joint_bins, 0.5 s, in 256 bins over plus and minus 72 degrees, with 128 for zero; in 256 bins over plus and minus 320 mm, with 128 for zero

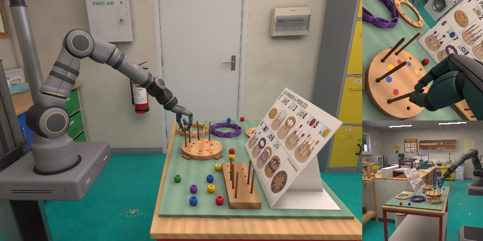R joints -56 25 -21 107 -40 24 71, 484 252 117, 3 -2 -100, 100 1 3, 0, tips 13 29 104, 14 47 105, 5 37 58. Torso joints 531. Base. Camera 539 -707 495, -7 94 -33, 100 6 -3

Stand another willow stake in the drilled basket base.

128 128 128 128 128 128 128 23 128 127 128 128 130 128 128 128 129 128 128 128 128
